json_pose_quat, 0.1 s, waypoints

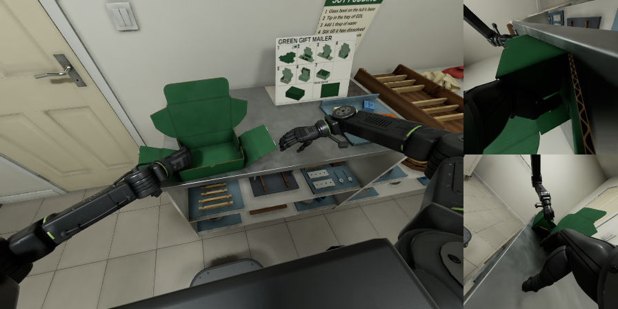R 481 -329 39, 10 36 -93, 2 93 37, 72, tips 13 -4 105, 17 82 105, 3 79 105, -11 81 102, -23 80 90. L 542 78 46, 91 0 -42, 1 100 1, 0, tips 20 -32 105, 14 -41 104, 5 -38 53, -9 -36 47, -19 -35 43. Base. Head -12 52. Camera 126 -17 535, 60 -13 -79, -21 -98 0
{"right": {"position": [0.481, -0.329, 0.039], "rotation": [0.047, 0.017, 0.981, 0.186], "gripper": 0.072, "thumb": [0.013, -0.004, 0.105], "index": [0.017, 0.082, 0.105], "middle": [0.003, 0.079, 0.105], "ring": [-0.011, 0.081, 0.102], "little": [-0.023, 0.080, 0.090]}, "left": {"position": [0.542, 0.078, 0.046], "rotation": [0.537, 0.009, 0.844, 0.003], "gripper": 0.000, "thumb": [0.020, -0.032, 0.105], "index": [0.014, -0.041, 0.104], "middle": [0.005, -0.038, 0.053], "ring": [-0.009, -0.036, 0.047], "little": [-0.019, -0.035, 0.043]}, "base": [0.000, 0.000, 0.000], "head": [-0.209, 0.906]}

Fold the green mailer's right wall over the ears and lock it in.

{"right": {"position": [0.483, -0.310, 0.037], "rotation": [0.047, 0.019, 0.981, 0.185], "gripper": 0.065, "thumb": [0.013, 0.001, 0.104], "index": [0.017, 0.078, 0.105], "middle": [0.003, 0.077, 0.105], "ring": [-0.011, 0.078, 0.103], "little": [-0.023, 0.079, 0.090]}, "left": {"position": [0.542, 0.077, 0.044], "rotation": [0.558, 0.006, 0.830, -0.001], "thumb": [0.024, -0.070, 0.080], "index": [0.023, -0.009, 0.078], "little": [-0.018, -0.035, 0.043]}, "base": [0.000, 0.000, 0.001]}
